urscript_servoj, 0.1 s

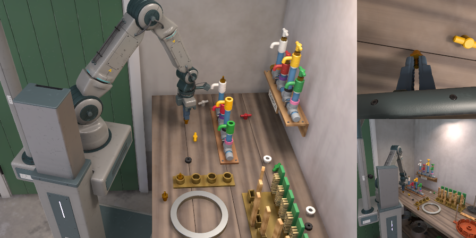R joints 45 37 1 119 -2 24 16, 374 -306 828, 1 -1 -100, -85 -52 0, 6. Torso joints 523. Base. Camera -893 -564 1898, 75 17 -64, 23 -97 1
servoj([0.7912, 0.6456, 0.0225, 2.0734, -0.0328, 0.4135, 0.2754])
rq_move(241)
set_torso([0.523])
set_base([0.000, 0.000, 0.0000])

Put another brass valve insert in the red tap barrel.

servoj([0.8277, 0.5978, 0.0260, 1.9841, -0.0275, 0.5498, 0.2444])
rq_move(255)
set_base([0.000, 0.000, -0.0002])
